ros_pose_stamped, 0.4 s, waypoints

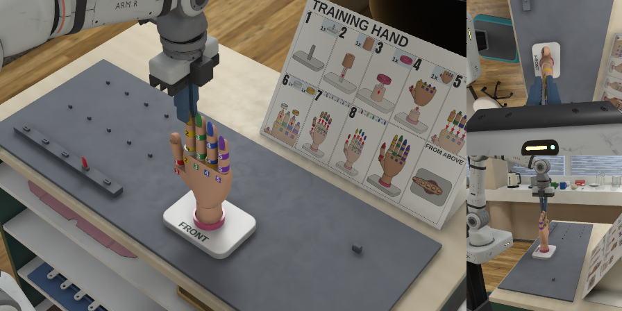R 493 94 1140, -1 -1 -100, 97 24 -1, 8. Camera -10 -684 1906, 44 58 -68, 79 -61 0
pose: {position: {x: 0.4933, y: 0.0940, z: 1.1404}, orientation: {x: -0.618, y: -0.786, z: 0.006, w: 0.002}}
gripper: {position: 0.0079}

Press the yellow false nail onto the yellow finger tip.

pose: {position: {x: 0.4941, y: 0.0949, z: 1.1433}, orientation: {x: -0.617, y: -0.786, z: 0.026, w: 0.020}}
gripper: {position: 0.0090}
